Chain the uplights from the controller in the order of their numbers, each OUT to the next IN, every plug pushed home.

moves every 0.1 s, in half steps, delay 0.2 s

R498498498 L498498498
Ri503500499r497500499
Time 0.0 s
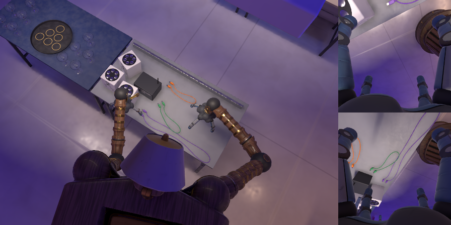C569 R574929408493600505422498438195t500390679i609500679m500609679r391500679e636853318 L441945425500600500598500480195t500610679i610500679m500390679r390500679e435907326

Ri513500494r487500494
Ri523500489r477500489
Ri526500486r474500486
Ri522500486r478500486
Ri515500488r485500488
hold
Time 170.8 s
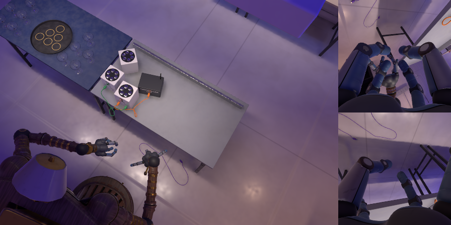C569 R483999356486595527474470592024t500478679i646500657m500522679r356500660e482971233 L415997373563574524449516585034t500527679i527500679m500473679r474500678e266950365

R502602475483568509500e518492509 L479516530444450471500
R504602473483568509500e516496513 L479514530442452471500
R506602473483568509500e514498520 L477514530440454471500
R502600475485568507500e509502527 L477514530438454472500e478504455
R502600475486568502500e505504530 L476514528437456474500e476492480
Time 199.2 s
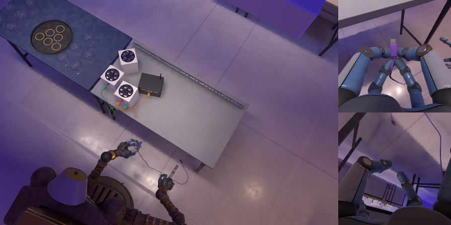C569 R528999325526580554418489556024t500478678i646500658m500522679r354500658e539961224 L462999382580542543560436452013t500520677i520496677m498487674r488500673e354999297

R585480437490508491500e488446478 L553412475503504493500e606448466
R583478437490506491500e486454474 L551410477e595446472
R584478435490508491500e484456476 L546408474503502493500e585442478
R582478435490508491500e487460482 L542408473503504491500e576444479
R582480435490508491500e487466484 L538408475505506491500e575436465
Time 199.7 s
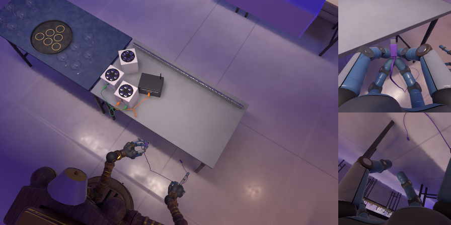C569 R552999308535582545421500562024t500478678i646500658m500522679r354500658e536947217 L477999376583538541556435449013t500520677i520496677m498487674r488500673e383999288

R581480438490508491500e487470486 L536406476505504491500e579416440
R577480440491508493500e490476488 L532406472504504489500e576400420
R574480443493506493500e490480489 L528404471504504489500e564404433
R563482451493506493500e493486495 L524404472504506489500e549426463
R546488462495504493500e497492496 L520402472504506487500e538442484
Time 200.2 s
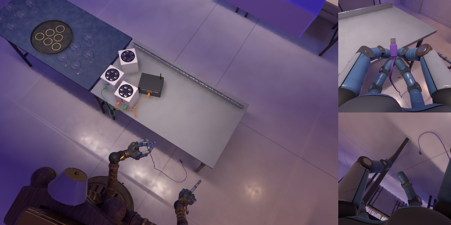C569 R575999291544582536426510567024t500478678i646500658m500522679r354500658e532938212 L488977369587530538548432444013t500520677i520496677m498487674r488500673e404999273

R529490477497502494500e500498498 L514400475506504485500e531450491
R512494490498502498500e500502500 L511398472506506485500e529452493
Re502504502 L511398470506506485500e527452493
L510398472506506485500e525452494
L510402474506506485500e523454494
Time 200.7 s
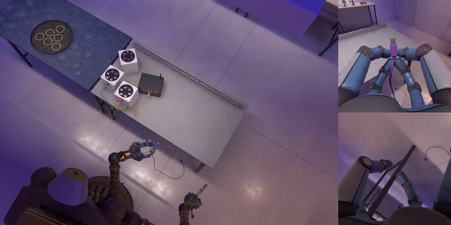C569 R583999286547582533428514568024t500478678i646500658m500522679r354500658e531936211 L494950362592517534536430438013t500520677i520496677m498487674r488500673e414999271

L510408476506504485500e519458495
L507422479504504487500e515466495
L503444483504504489500e509482507
L500466490e505500515
L499486496e502506512
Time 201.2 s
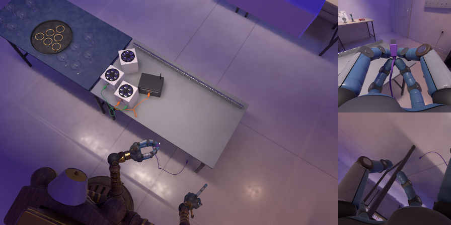C569 R583999286547582532428514568024t500478678i646500658m500522679r354500658e531936211 L497927356595505531525430434013t500520677i520496677m498487674r488500673e419999270

hold
hold
hold
L496498499
hold
